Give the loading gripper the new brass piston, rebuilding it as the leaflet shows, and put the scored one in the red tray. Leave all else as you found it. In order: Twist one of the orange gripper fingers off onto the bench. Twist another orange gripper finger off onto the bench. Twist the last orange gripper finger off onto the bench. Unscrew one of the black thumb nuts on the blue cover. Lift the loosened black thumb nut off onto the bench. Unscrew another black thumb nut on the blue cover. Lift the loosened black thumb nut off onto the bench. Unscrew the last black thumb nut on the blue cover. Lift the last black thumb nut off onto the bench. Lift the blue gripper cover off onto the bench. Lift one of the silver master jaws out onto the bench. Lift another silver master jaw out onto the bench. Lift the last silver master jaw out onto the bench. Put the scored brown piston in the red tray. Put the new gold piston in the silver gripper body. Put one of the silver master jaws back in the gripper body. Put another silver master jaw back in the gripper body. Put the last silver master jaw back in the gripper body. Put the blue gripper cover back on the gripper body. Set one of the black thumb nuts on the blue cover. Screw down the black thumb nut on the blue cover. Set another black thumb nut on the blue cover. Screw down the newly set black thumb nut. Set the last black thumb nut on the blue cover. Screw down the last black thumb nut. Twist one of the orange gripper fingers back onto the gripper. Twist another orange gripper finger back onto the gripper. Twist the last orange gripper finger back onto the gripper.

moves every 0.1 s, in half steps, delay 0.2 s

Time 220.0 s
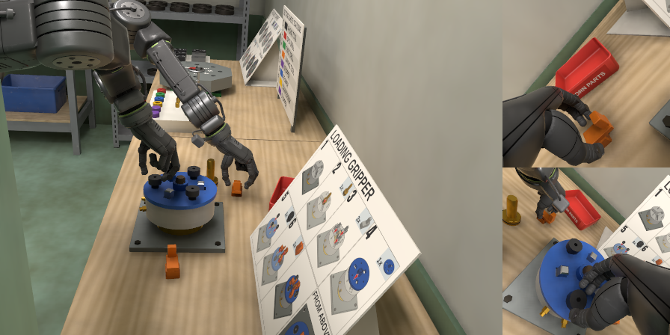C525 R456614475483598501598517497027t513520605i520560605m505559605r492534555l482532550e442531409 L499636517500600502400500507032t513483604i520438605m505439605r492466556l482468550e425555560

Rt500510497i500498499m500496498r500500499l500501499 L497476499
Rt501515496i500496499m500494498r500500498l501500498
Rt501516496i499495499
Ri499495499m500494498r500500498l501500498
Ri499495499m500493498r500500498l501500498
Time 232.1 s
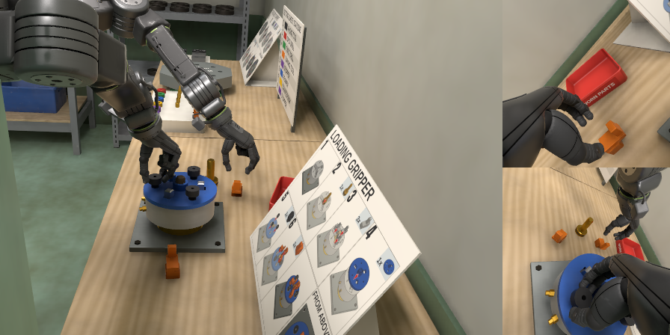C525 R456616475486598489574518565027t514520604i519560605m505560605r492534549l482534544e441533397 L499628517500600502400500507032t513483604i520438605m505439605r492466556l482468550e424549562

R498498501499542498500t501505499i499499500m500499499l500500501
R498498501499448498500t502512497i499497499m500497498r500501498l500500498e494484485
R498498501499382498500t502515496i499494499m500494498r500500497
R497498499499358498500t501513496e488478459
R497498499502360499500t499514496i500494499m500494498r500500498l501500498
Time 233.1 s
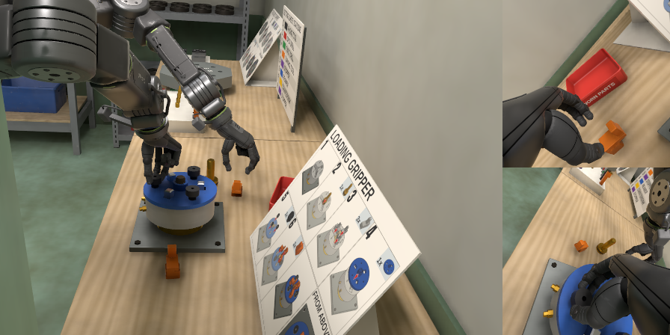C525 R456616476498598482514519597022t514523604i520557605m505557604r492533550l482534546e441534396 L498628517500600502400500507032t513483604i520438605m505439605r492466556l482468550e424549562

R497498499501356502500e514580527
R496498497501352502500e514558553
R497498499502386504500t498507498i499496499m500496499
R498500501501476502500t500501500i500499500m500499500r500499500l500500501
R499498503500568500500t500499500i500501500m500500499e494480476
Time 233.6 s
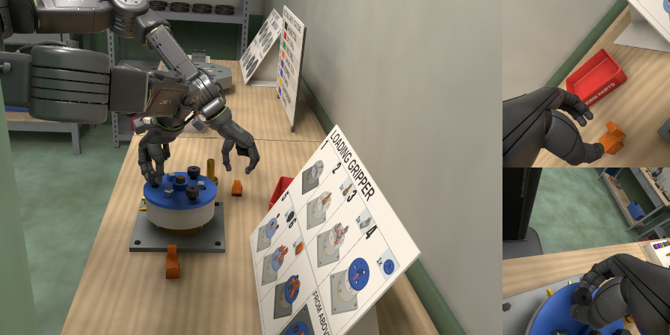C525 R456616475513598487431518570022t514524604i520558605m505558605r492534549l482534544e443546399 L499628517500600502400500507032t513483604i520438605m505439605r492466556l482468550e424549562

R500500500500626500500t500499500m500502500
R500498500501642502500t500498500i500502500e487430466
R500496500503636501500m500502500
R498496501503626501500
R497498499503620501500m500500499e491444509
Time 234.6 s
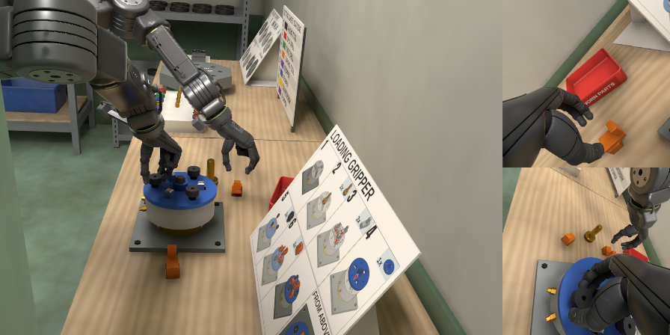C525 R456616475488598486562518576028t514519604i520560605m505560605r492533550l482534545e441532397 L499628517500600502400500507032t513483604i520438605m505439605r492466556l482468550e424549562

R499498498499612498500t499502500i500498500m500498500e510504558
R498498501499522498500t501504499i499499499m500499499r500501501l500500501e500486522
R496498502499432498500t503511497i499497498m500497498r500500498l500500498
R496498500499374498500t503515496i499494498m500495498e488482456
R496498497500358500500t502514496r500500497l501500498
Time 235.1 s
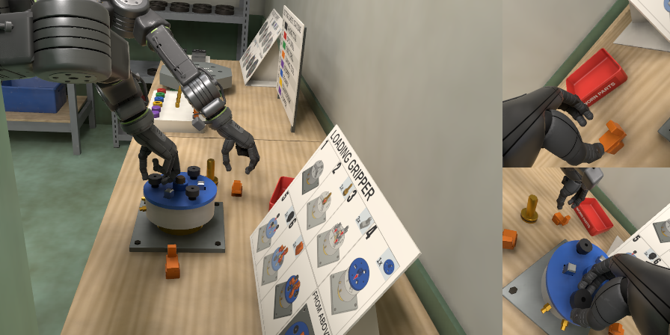C525 R456616476483598495595518527024t513521604i520557605m505558605r492534555l482532550e442533403 L499628517500600502400500507032t513483604i520438605m505439605r492466556l482468550e424549562

R497498499502362499500i499493499m500494498l501501498
R497498499502370499500t499512497r500500498
R498498501502376499500t498512497r500500498l500500498e502520486
R497498499502378499500r500500498l500500498
R497498499503376501500
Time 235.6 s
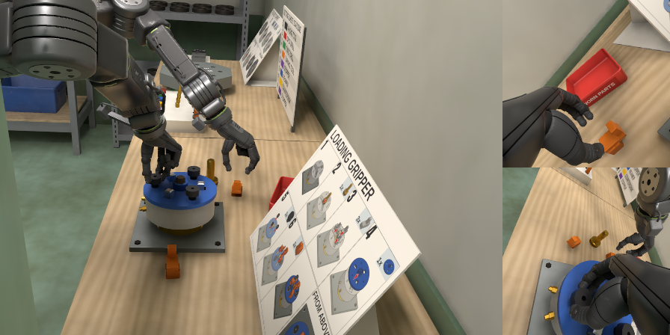C525 R456616476493598483537518591022t515523604i520557605m506557604r492534552l483533547e441531397 L499628517500600502400500507032t513483604i520438605m505439605r492466556l482468550e424549562

R496498497501366502500r500500498l500500498e514584509
R496498497501358502500
R496498497501352502500e515558555
R496498497502372504500t497511497r500501499l500501499
R497498499502418504500
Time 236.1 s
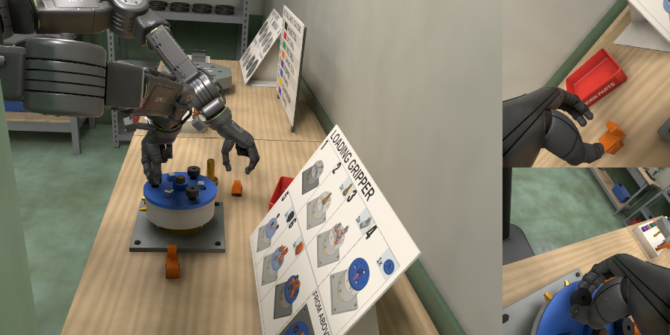C525 R456616475512598486437519575022t515523604i520558605m506558605r492533549l482533544e443546399 L499628517500600502400500507032t513483604i520438605m505439605r492466556l482468550e424549562

hold
hold
Rr499501499l500501499
hold
R498500501500522500500t499506498i500496499m500496499
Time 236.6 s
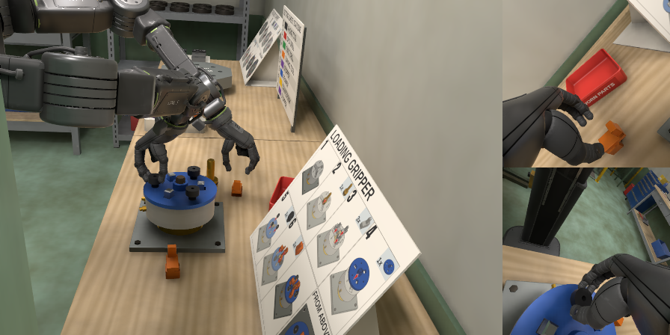C525 R456616475515599492414517548022t514523604i520557605m506558605r492534548l482534543e444549404 L499628517500600502400500507032t513483604i520438605m505439605r492466556l482468550e424549562

R498500501500568500500t500501500i500499500m500499500r501499501l500499501e495482469 Le504502498
R501498502500612500500t500499500i500501500m500501500l500499501
R503498501500638500500t500499500i499502500m500502500
R501498502501644502500t501498500i499503500m500502500e486432464
R500498500503638501500m500502500
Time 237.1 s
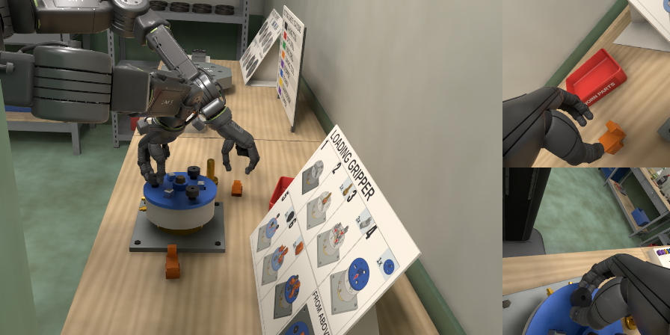C525 R456616476509598484450518585026t513521604i520559605m506559605r492534548l482534544e443545398 L499628517500600502400500507032t513483604i520438605m505439605r492466556l482468550e424549562

R497496499503630501500m500501500
R496496497503624501500t500499500m500499500e491448509
R497496499503620501500t499499500m500499500r499500503l500500501e498492496
R499498498502626499500r499499503l501499505
R502498499502636499500t499499500i501500500l501499504
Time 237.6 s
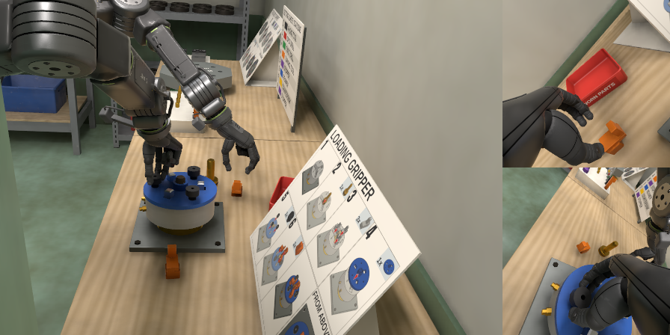C525 R456616475494598483534518592028t514520604i519561605m506560605r492534548l482534544e440530398 L499628517500600502400500507032t513483604i520438605m505439605r492466556l482468550e424549562

R504498498501644497500t499504500i501495500m500496500r500500505l501499505e513524543
R501498497501648497500l500500503e514518561
Rt499502500i500497500m500498500e508500550
R497498499499502498500t501505499
R498500501497416499500t502510498i499497499m499497499r500500498l500500498e492484472
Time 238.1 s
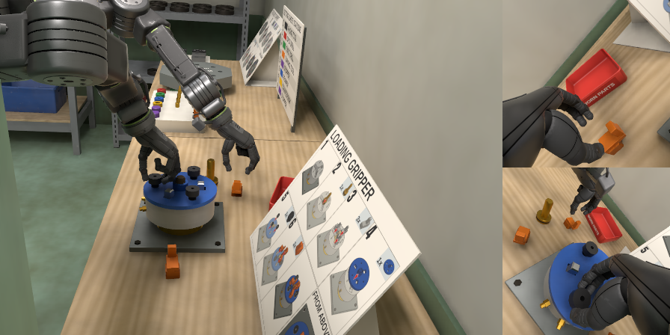C525 R456616475483598498597518514024t512520605i520557606m506557605r492534555l482533550e443534404 L499628517500600502400500507032t513483604i520438605m505439605r492466556l482468550e424549562

R496500500500368500500t503515496i499494498m499494498
R496498500500358500500t501514496l501500498
R497498499502364499500t499514496i499493498m500492497r500500498l501501498
R497498499502370499500i499492498r500500498e495494487
R498498501503376501500r500500498l500500498
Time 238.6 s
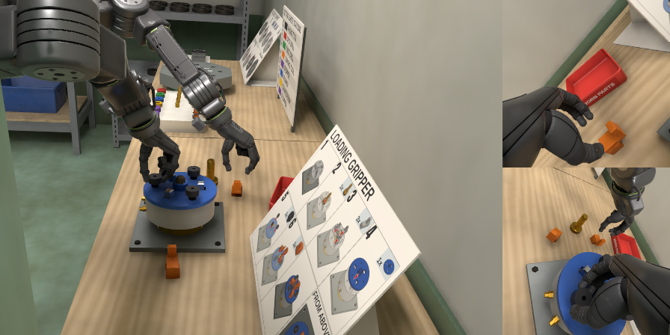C525 R456616475489598485558518580022t515523604i520557605m505558605r492534553l483533548e441531398 L499628517500600502400500507032t513483604i520438605m505439605r492466556l482468550e424549562

R498498501503380501500m500492498r500500498l500500498
R497498499503374501500e512580493
R496498497503364501500t498514496m500493498r500500498l500500498
R496498497501356502500
R496498497501352502500t497512496r500500498e516558560
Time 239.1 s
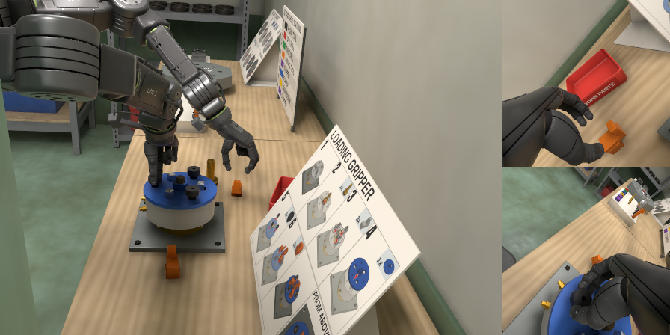C525 R456616475506598483470518594022t514523604i520557605m505557605r492533550l482534545e442541396 L498628517500600502400500507032t513483604i520438605m505439605r492466556l482468550e424549562

R496498497501412502500t499506499i499497500m500496499r500500499
R497498499501506502500t501500500i499500500m500499500r500500501l500500501
R500498500501592502500t501499500i500501500m500501500e491474462
R500498500500634500500t500499500i500502500m500502500
R500498500501640502500t500498500i500502500m500503500e486428469
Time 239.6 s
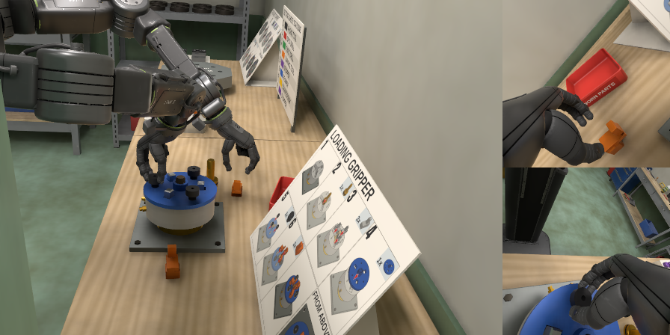C525 R456616476513598487430518569024t514522604i520558605m505558605r492533549l482533545e444548401 L499628517500600502400500507032t513483604i520438605m505439605r492466556l482468550e424549562

R500498500503634501500
R500496500503624501500
R497498499503620501500e493456508
R497498499503618501500t500499500r500500501l500500501e500498500
R499498498502626499500t499499500r500500503
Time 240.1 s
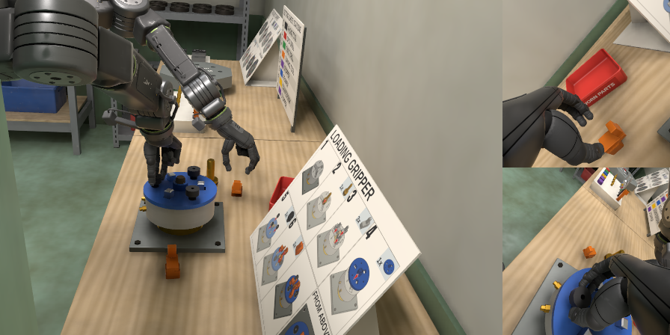C525 R457616475497598482520518596028t514520604i520561605m505561605r492533550l482533545e441532397 L499628517500600502400500507032t513483604i520438605m505439605r492466556l482468550e424549562

R503498496502636499500t498500500i500499500m500499500r500500503l500499505
R501498497501646497500t499504500i500495500m500495500r500500505e513522543
R501498497499648498500e513514563
R500498500499588498500t500501500i500499500m500499500e507498548
R498498501499492498500t501506499i499498499m500499499r500501499l500501499
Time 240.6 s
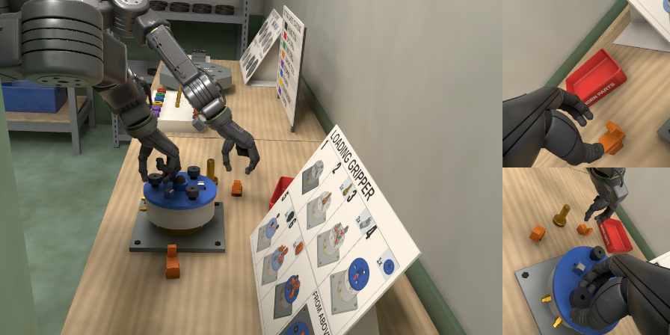C525 R456616475483598494591518537025t513521604i520559606m505558605r492533554l482532550e442534400 L499628517500600502400500507032t513483604i520438605m505439605r492466556l482468550e424549562

R496498502499408498500t502512497i499496499m500497498r500500497l501500498e491484466
R495498498500366500500t502515496i499494499m500494498
R496498497500360500500t500513496i500495498r500500497l501500498e488480464
R497498499502364499500t499513496i499492498m500492498l501500498
R498498501502372499500t498512497i499491498r500500498
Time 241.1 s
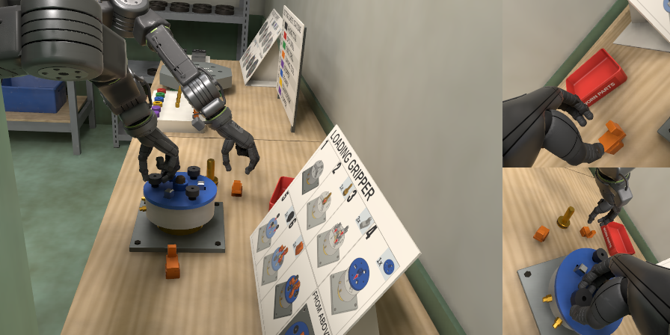C525 R456616475487598487571518568022t515523604i520558605m505558605r492533553l483533548e441531399 L499628517500600502400500507032t513483604i520438605m505439605r492466556l482468550e424549562

R498498501502376499500r500500498l500500498e504530486
R497498499503380501500t498513496r500500498l500500498
R498498496503374501500
R498498496501364502500t497515496i499493498m500494498r499500498l500500498e514584513
R496498497501354502500
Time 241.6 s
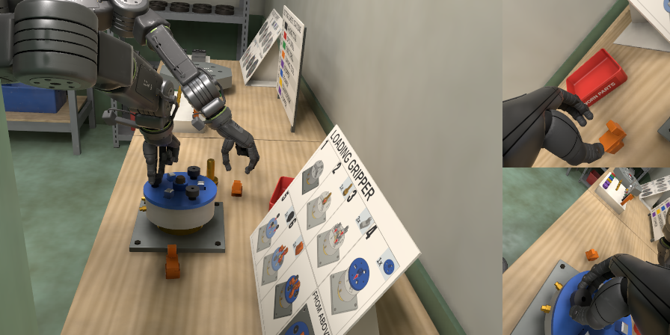C525 R456616476501598482497518598022t514522604i520556605m505557605r492533550l483533545e441534397 L498628517500600502400500507032t513483604i520438605m505439605r492466556l482468550e424549562

R496498497501352502500e515554558
R497498499502384504500
R497498499502432504500
Rt498513496m499492497r500501499l500501499
hold
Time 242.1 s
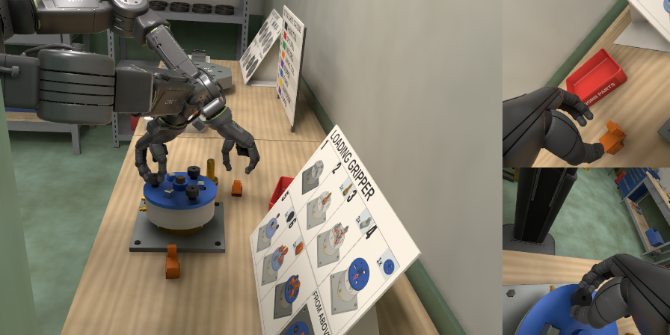C525 R456616475515598492415517550022t513523604i520557605m506558605r491533548l482533544e444549404 L499628517500600502400500507032t513483604i520438605m505439605r492466556l482468550e424549562

hold
R499498503500550500500t498512497i499493498m500493498r500501500l500501500e497488481
R501498502499600498500t499505499i500497499m500497499
R501498502500638500500t501500500i500501500m500501500r500499500l500499500e488456447
R503498501500646500500t501499500i500502500r500499500l500499500
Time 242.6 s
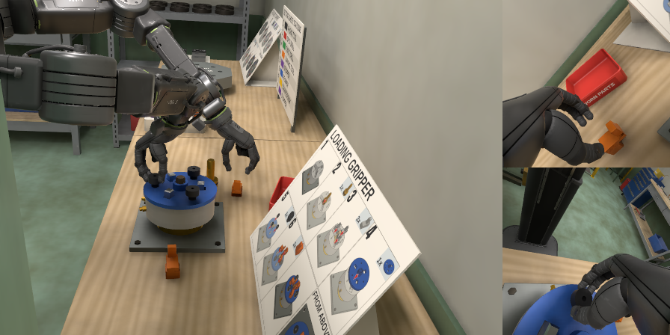C525 R456616475514598490421517559022t513523604i520557605m505558605r492534548l482534543e444548404 L499628517500600502400500507032t513483604i520438605m505439605r492466556l482468550e424549562

R503498501503638501500t501498500i499502500m500502500
R501498502503630501500t500498500i499502500m500502500e486410503
R497496499503622501500t500498500m500502500e489424517
R496496497503618501500i500501500m500501500e495468507
R497498499503620501500t500498500r500500501l501500501e503512501
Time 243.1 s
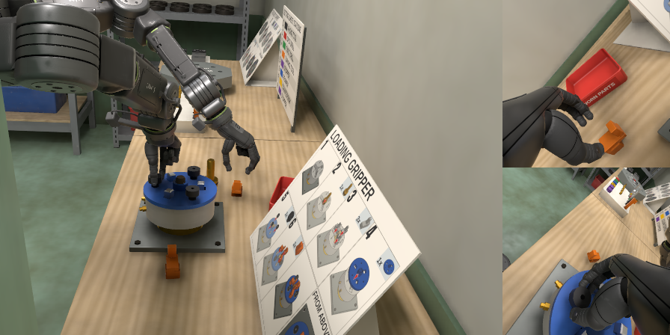C525 R457616476499598482510518598028t513520605i520560605m505560605r492533548l481533543e441535397 L499628517500600502400500507032t513483604i520438605m505439605r492466556l482468550e424549562

R499498498502630499500r500500504l501500503
R501498497501640497500t500503500i500497500m500497500r500500508l501499507
R501498497501648497500t500505500i500495500m500495500e514520552
R501498497501634497500e511506564
R500498500499552498500t500502500i500499500m500500499
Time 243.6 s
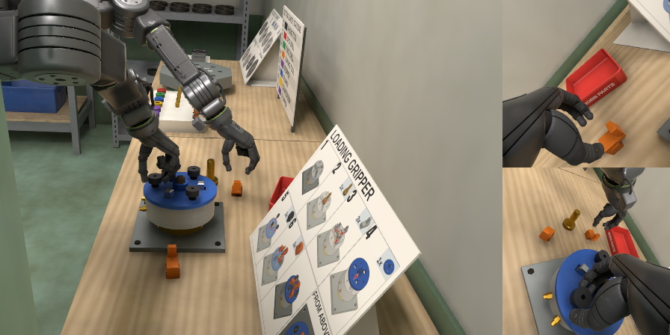C525 R456616475483598493590518539026t513521605i520559605m505559605r492533554l482532549e442534401 L499628517500600502400500507032t513483604i520438605m505439605r492466556l482468550e424549562

R498498501499456498500t502508498i500498499m500499499r500501499l500501499e495488491
R496500502498386501500t504514496i499496499m500496498r500500497l500500498
R496498500500360500500t503515495i499494498m500495498l501500498e487480455
R497498499502360499500t500515496i499493498m500493498l501500498
R498498501502366499500t498513496r500500498l501500498
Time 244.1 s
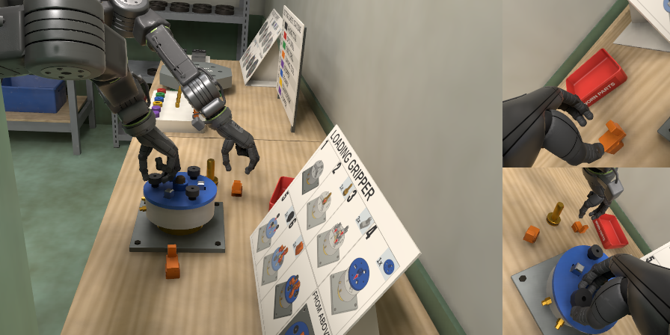C525 R456616476484598491585518549022t514523604i520557605m505557604r492534554l482533549e442532402 L498628517500600502400500507032t513483604i520438605m505439605r492466556l482468550e424549562

R498498501502374499500r500500498l500500498e500510487
R498498501502378499500r500500498l500500498
R497498499503378501500
R497498499503370501500t498513496r500500498l500500498
R496498497501360502500e514580522
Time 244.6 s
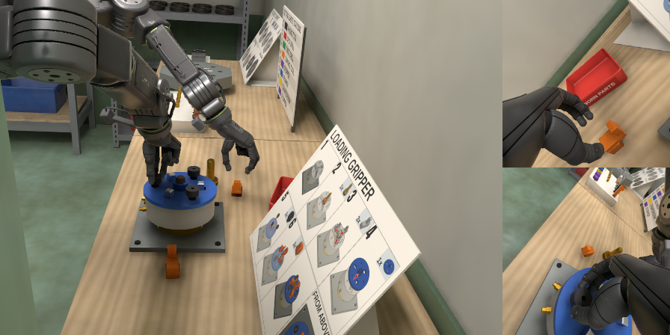C525 R456616475499598481508519598021t513523604i520557605m505557604r492533551l483533546e441532397 L498628517500600502400500507032t513483604i520438605m505439605r492466556l482468550e424549562

R495498498501352502500
R495498498502372504500t498509498i499495499m500495499r500500499e514544556
R497498499502458504500t500502500i500498500m500498500r500500501
R498498501501552502500t500499500i500501500m500501500r500500501l500500501e496482484
R500498500500618500500t500499500i500501500
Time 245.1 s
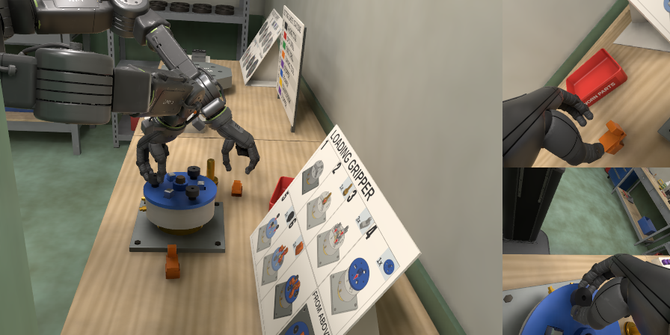C525 R456616475514598489423518561022t513523604i520557605m505557605r492533549l482533544e444547401 L499628517500600502400500507032t513483604i520438605m505439605r492466556l482468550e424549562

R500498500500640500500t500498500i500502500m500502500
R500496500503638501500e486422482
R500496500503630501500
R497496499503622501500e490426519
R497498499501618502500t500499500e497478506
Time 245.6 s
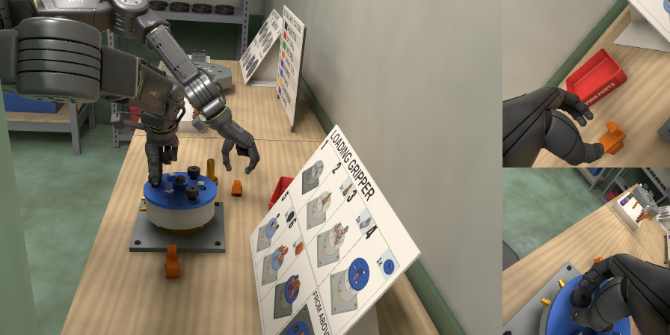C525 R457616475502598482494518598027t513520604i521560605m505559605r492533550l482533545e442538396 L499628517500600502400500507032t513483604i520438605m505439605r492466556l482468550e424549562

R497498499503620501500i500499500r500500501
R502498499502630499500t500499500l500500501
R503498496502642499500t499503500i499497500m500497500r500501505l500500505
R501498497501648497500t500501500i499500500m501500500e514520549
R499498498501628497500t500506499i499498500m500498500r500501503l500500503e511506560
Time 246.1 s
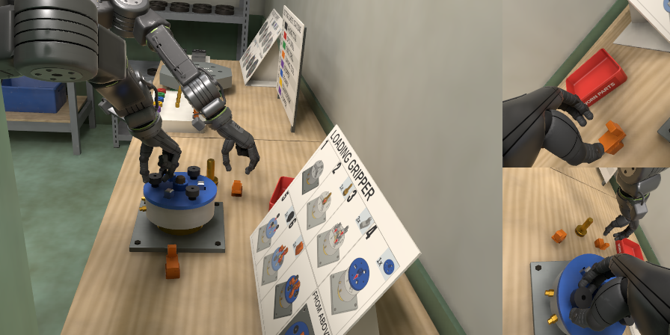C525 R456616475485598490580518557027t513520604i520559605m505559605r492533552l482533547e441533399 L499628517500600502400500507032t513483604i520438605m505439605r492466556l482468550e424549562

R498498501499542498500t501511498i499495499m500496499r500500498l500501499
R498500501499448498500t502515496i499493498m500494498l501500498e494484485
R498500501497382499500
R497498499500358500500t502515496i500494499m500494498r500500498l501500498
R496498500500360500500r500500498e490482472
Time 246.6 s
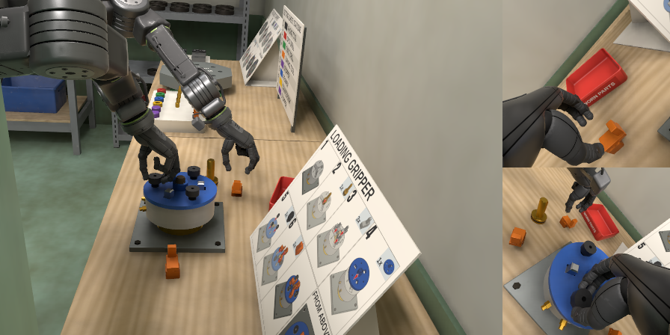C525 R456616476484598493589518542022t513522604i519557605m505557604r492534553l483533548e442532402 L498628517500600502400500507032t513483604i520438605m505439605r492466556l482468550e424549562

R496498502502368499500t500514496r500500498l500500498
R496498502502376499500t499513496i499492498r500500498l500500498
R496498502502380499500e508554480
R496498500503378501500r499500498l500500498
R496498500501368502500e513588500
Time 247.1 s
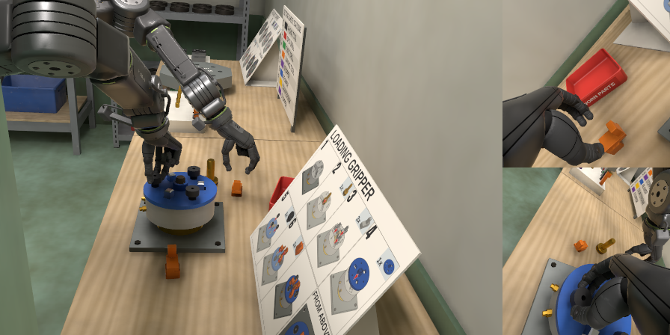C525 R456615475496598482523518596022t513523604i520557605m505557604r492534550l482533546e440530398 L499628517500600502400500507032t513483604i520438605m505439605r492466556l482468550e424549562

R495498498501358502500
R495498498501352502500e514562549
R495498498502366504500r500501499l500501499
R495498498499410503500
R496498497499456503500
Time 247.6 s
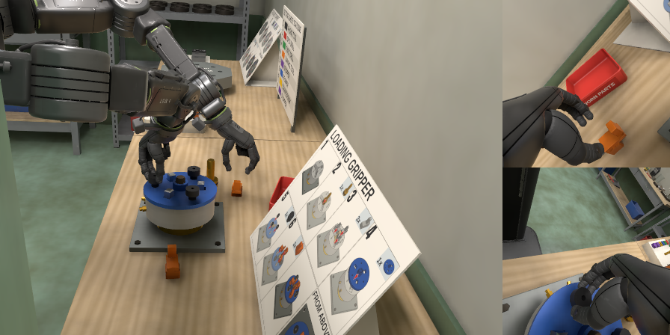C525 R456615476514598489425518563021t513523604i520557605m505557605r491534548l482533544e444547401 L499628517500600502400500507032t513483604i520438605m505439605r492466556l482468550e424548562

hold
R497498499t499513497i499494499r500501499l500501499
Rt498509498i499495499m500496499
R497498499499516498500t499506499i499497500m500498500r500501500
R497498499499560498500t500502500i500499500m500499500r500500501l500499501e495486473
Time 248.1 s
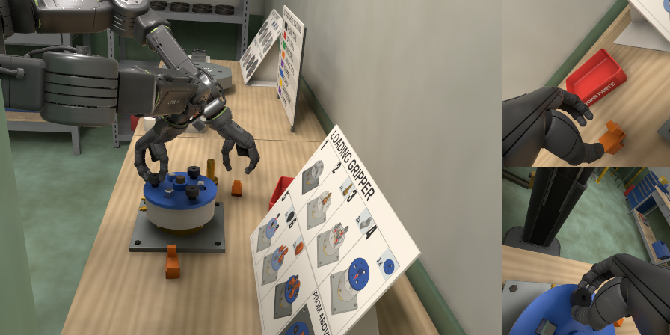C525 R456615476515599492414517548022t513523604i520557605m505557605r492535547l482534543e444549404 L499628517500600502400500507032t513483604i520438605m505439605r492466556l482468550e424548562

R500500500499606498500t501500500i500501500m500501500r500499501l500499501e491472453
R500500500500636500500t501499500i500501500m500501500e487450450
R503498501503642501500t501499500i500502500m500502500
R500498500503636501500
R500498500503628501500t500499499i500501499
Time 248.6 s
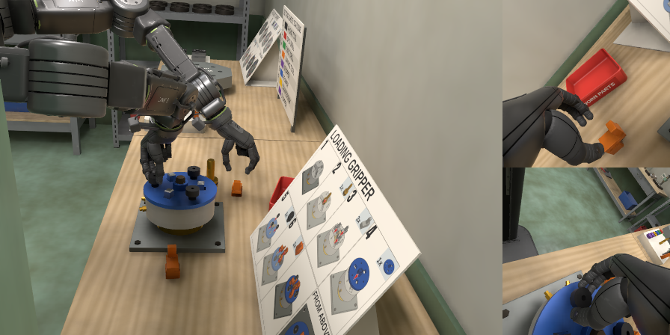C525 R456616476508598483457519588026t512521605i520559605m505559605r492534548l481534543e443544398 L499628517500600502400500507032t513483604i520438605m505439605r492466556l482468550e424549562

R497498499503620501500e490430519
R497496499503616501500e497476506
R499498498502618499500
R501498497502628499500t500499501i500500501r500500502l501499502
R503498496501638497500t500501501i500499501m500497500r500499508l501499507
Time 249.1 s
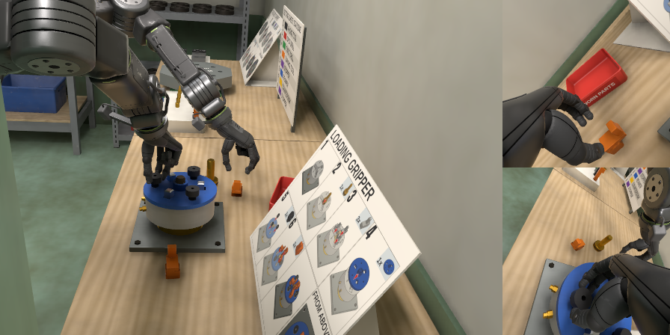C525 R456615475491598484545518588028t513520604i520560604m505560605r492534548l481534543e440529398 L499628517500600502400500507032t513483604i520438605m505439605r492466556l482468550e424549562

R501498497499646498500t500503501i499497501m500495500e514520552
R499498498499628498500t500504500i499495500r500500505e510504562
R498498501499542498500t500506499i499497499m500498499l500500501
R496498502499448498500t502511497i500495498m500497498r500500498l500500498e495488487
R496500500500380500500t503516495i499494498m500494497l501500498
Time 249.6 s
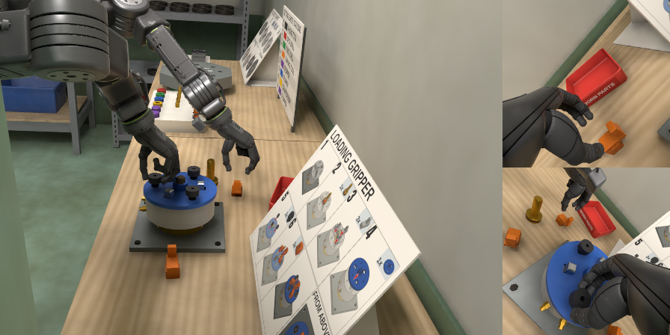C525 R456615476482598498598518512024t511521605i520557605m505557605r492534555l482533550e442533405 L499628517500600502400500507032t513483604i520438605m505439605r492466556l482468550e424549562

R497498499500360500500r500500497l501500498e488482456
R497498499502364499500m500493498l501500498
R496498502502372499500i499493499r500500498
R496498502502378499500t499513497r500500498l500500498e500510487
R496498502502380499500r500500498l500500498
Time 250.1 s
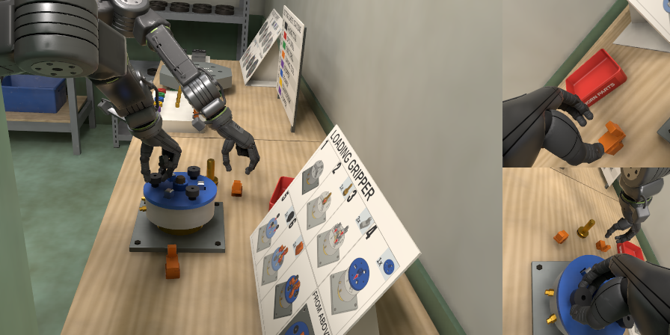C525 R456615475490598485557518580021t514523604i520558605m505557605r492533552l483533547e441530399 L499628517500600502400500507032t513483604i520438605m505439605r492466556l482468550e424549562

R496498500503380501500
R495498498501370502500t499514496r500500498l500500498e514586502
R496498497501360502500
R495500498501354502500
R495498498501374502500t498510498i500495499m500495499l500501499e513546554
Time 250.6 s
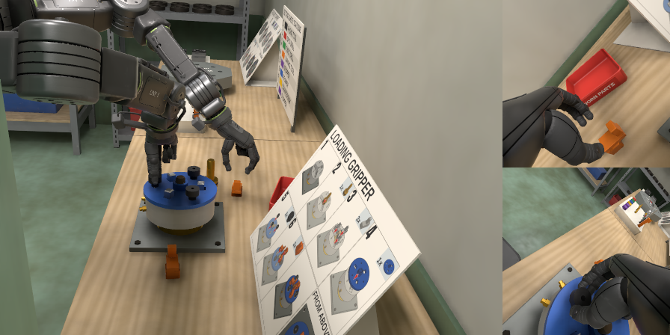C525 R456615476508598484460518590021t514523604i520557605m505556605r492533549l482533544e442542397 L499628517500600502400500507032t513483604i520438605m505439605r492466556l482468550e424549562

R496498497499456503500t499503500i500498500m500499500l500500501
R497498499498546501500t500499500i500501500m500501500r500500501l500500501e496484484
R499500498498610501500t500499500i499502500m500501500
R500500500500632500500t500498500i499502500m500502500e488444464
R502498499501634502500t501498500i500502500m500502500
